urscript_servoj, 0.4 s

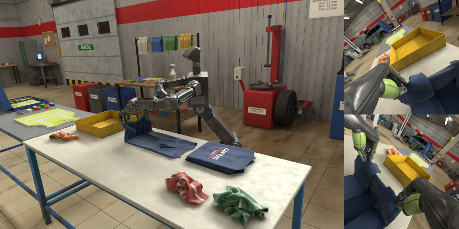R joints 84 -8 -94 97 38 -103 113, 434 145 144, 20 7 -98, 97 -17 18, 1, tips 16 37 125, 22 53 126, 4 52 126, -13 48 122, -28 49 109. L joints 79 69 -84 95 97 -40 -7, 546 306 144, 9 -18 -98, -87 47 -17, 0, tips 14 -38 125, 22 -53 126, 3 -54 126, -13 -49 123, -27 -49 109. Torso joints 404. Base. Camera -47 2042 729, 13 -95 -29, -99 -12 -6
servoj([1.4705, -0.1419, -1.6382, 1.6981, 0.6636, -1.7913, 1.9657]) # right
rq_move(253) # right
set_thumb([0.016, 0.037, 0.125]) # right
set_index([0.022, 0.053, 0.126]) # right
set_middle([0.004, 0.052, 0.126]) # right
set_ring([-0.013, 0.048, 0.122]) # right
set_little([-0.028, 0.049, 0.109]) # right
servoj([1.3754, 1.2038, -1.4595, 1.6513, 1.6882, -0.6992, -0.1176]) # left
rq_move(254) # left
set_thumb([0.014, -0.038, 0.125]) # left
set_index([0.022, -0.053, 0.126]) # left
set_middle([0.003, -0.054, 0.126]) # left
set_ring([-0.013, -0.049, 0.123]) # left
set_little([-0.027, -0.049, 0.109]) # left
set_torso([0.404])
set_base([0.000, 0.000, 0.0000])

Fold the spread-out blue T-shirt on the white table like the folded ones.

servoj([1.4721, -0.1526, -1.6385, 1.6989, 0.6638, -1.8022, 1.9710]) # right
rq_move(255) # right
set_thumb([0.020, 0.074, 0.105]) # right
set_index([0.018, 0.029, 0.115]) # right
set_middle([0.005, 0.042, 0.120]) # right
set_ring([-0.013, 0.047, 0.122]) # right
servoj([1.3733, 1.2187, -1.4574, 1.6632, 1.6940, -0.6951, -0.1233]) # left
rq_move(255) # left
set_thumb([0.020, -0.078, 0.105]) # left
set_index([0.019, -0.030, 0.115]) # left
set_middle([0.005, -0.043, 0.120]) # left
set_ring([-0.012, -0.047, 0.122]) # left
set_base([-0.015, 0.012, -0.0003])
